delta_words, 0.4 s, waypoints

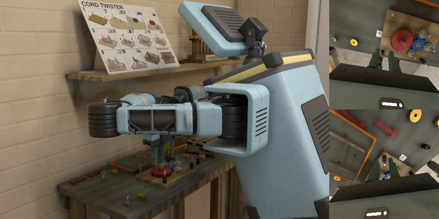R 9 474 1373, -1 100 0, 99 1 11, 25. L -31 442 1175, 0 100 0, 62 0 78, 25. Base. Camera 540, 0 21 98, 100 1 0

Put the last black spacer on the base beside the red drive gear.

R left 20 up 30 away 40 tipnear 1 ccw 14 tipleft 4 open 35 L right 4 away 4 tipaway 0 B500500500
